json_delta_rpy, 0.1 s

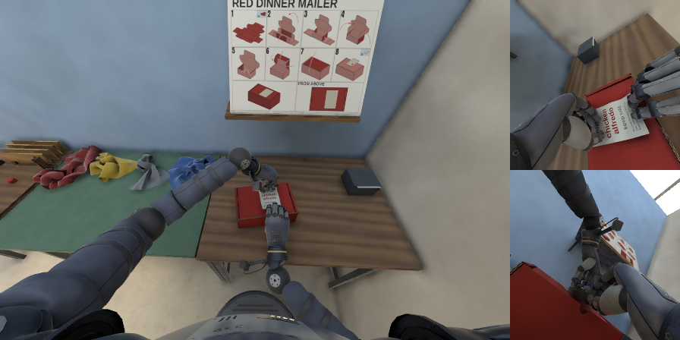R 437 -56 978, 91 -6 -40, 40 5 91, 0, tips 16 42 124, 22 52 125, 4 54 125, -13 49 121, -28 51 109. L 526 -43 972, -2 3 -100, -38 92 3, 15, tips 15 -32 125, 21 -62 125, 4 -62 125, -13 -62 122, -28 -64 109. Base. Head 1 49. Camera 128 1 1544, 66 1 -75, 1 -100 0

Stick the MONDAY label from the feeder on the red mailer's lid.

{"left": {"position": {"x": -0.5, "y": -0.2, "z": -2.3}}}
